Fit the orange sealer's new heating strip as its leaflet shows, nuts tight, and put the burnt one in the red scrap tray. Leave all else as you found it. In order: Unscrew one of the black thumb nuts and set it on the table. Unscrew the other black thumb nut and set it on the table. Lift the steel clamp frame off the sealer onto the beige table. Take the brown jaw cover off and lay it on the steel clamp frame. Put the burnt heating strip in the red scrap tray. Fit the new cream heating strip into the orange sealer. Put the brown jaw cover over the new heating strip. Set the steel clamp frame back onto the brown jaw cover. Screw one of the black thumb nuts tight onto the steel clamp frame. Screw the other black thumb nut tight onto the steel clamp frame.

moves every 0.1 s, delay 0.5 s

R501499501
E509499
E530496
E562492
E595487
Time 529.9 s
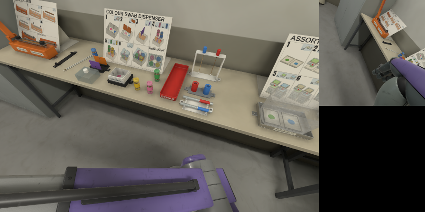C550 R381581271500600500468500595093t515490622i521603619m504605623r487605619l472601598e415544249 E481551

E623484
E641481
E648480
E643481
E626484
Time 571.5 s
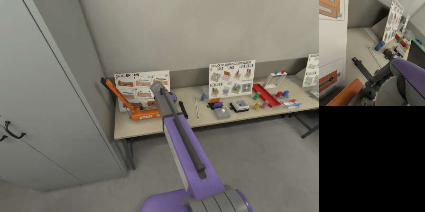C547 R519688434500600499587500550020t516529622i524564623m506565622r492529571l484530562e502634396 E490547

R502499499501443501500r500500497l501500499
R502499499500441502500
R502499500500439502500
R501499500500437502500
R501498500500437502500
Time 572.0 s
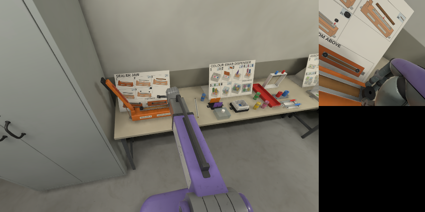C547 R519688434501600499504501600020t515529622i524564623m506565622r492528566l483531558e522634382 E490547

R501498500499436501500
R501497500499437501500
R501497500499437501500
R501497500498437501500
R501497500498436500500
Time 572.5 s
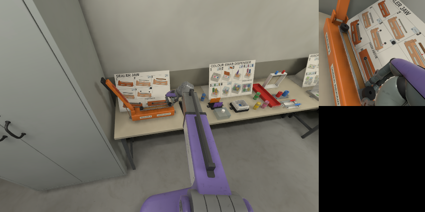C547 R519688434501600500418501557020t515529622i524564623m506565622r492528565l484531556e541634393 E490547

R501497500498437500500
R500497500498452500500
R500497500498474500500
R500498499499492500500
hold
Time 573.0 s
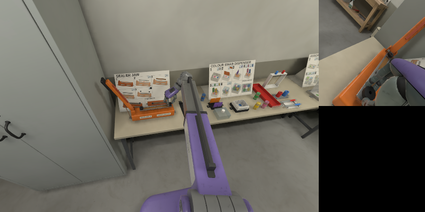C547 R519687433500600501410501456020t515529622i524564623m506565623r492528565l484531556e543634421 E490547

R501499499
R501498499500504500500
R501493499500518500500
R501488498500535500500
R502485495500550500500
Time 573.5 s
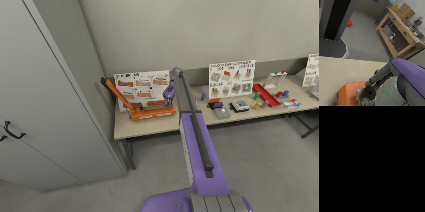C547 R519687434500600500446500416020t515529622i524564623m506565623r492528565l484531556e532634434 E490547

R502486489500557500500
R503490481501560500500
R504495475501560501500
R505498471501561501500t503520493i497487497r499501498
R505499469501561501500
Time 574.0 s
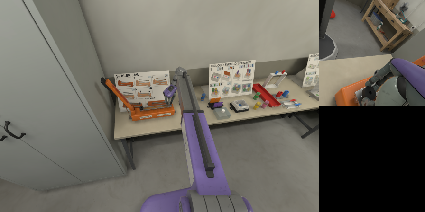C547 R519684433500600500423500436020t515529622i524564623m506565623r492528565l484531556e537632430 E490547

R505498468501562500500
R504499469501561500500
R504502472501561500500
R503508475501556500500
R503520480501539500500
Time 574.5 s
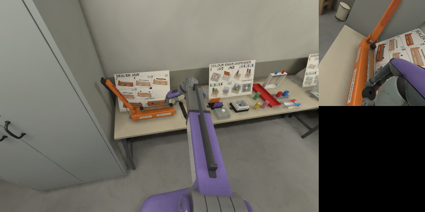C547 R521681424500600499405501530020t515529622i524564623m506565623r492528564l484531556e547629399 E490547

R502534486501521499500
R502547493
R501552497
R500545499
R500533499
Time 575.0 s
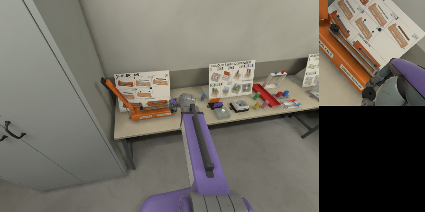C547 R523684411499600499471501596021t515528622i523563623m506565622r492528564l483531556e537630363 E490547

R500522499
R501515499
R501509499500501500500
hold
hold
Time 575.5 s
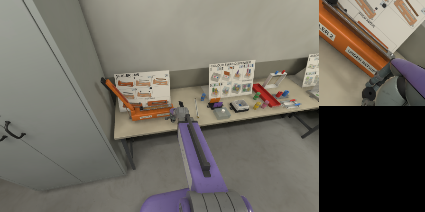C547 R523705408500600500482500598021t515528622i523563623m506565622r492528564l483531556e533646357 E490547

Rt503520493i499489497m500491497l500500501
Rt501510497i500495499m500496498r500500499
R500500500t500499500i499500500m500500499r500500501l501500500
Ri499500500m500501500r501500500l501500500
R500499500t500499500i499500500r500500499
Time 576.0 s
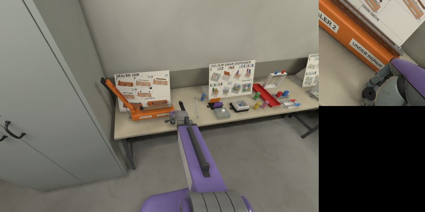C547 R523711408500600500483500599020t515528622i523563623m506565622r492528564l483531556e533652358 E490547

Ri500501500m500501500r500500499
R501498499t500499500i500502500m500502500
R501497499t500495500i500506500m500506500r499500501l500500502
R501494500t501491499i500512499m500510500r499500503l500499505
R500485500t501493500r499502509l499501507
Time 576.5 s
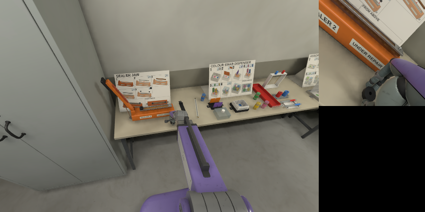C547 R523711408500600500483500599024t514526622i523565623m506566622r493528565l483531556e533652358 E490547

R500473500t501496500i501506499m500504500l499501510
R500459499r500501505l500501508
R500448500t500501500r500501503l500501505
R496446501r500501503
R489452503r500501503l500501502
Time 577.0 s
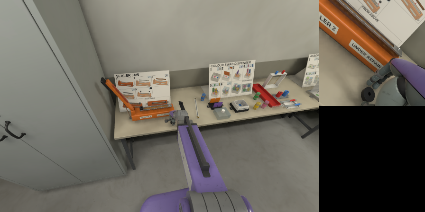C547 R523709408500600500483500599038t515521622i523573624m506574622r492528567l483530559e533651358 E490547

R474468507500504500500l500501502
R460482511500508500500l500501503
R448492515500510500500m501500500
R444495516501510501500
R442497516501510501500
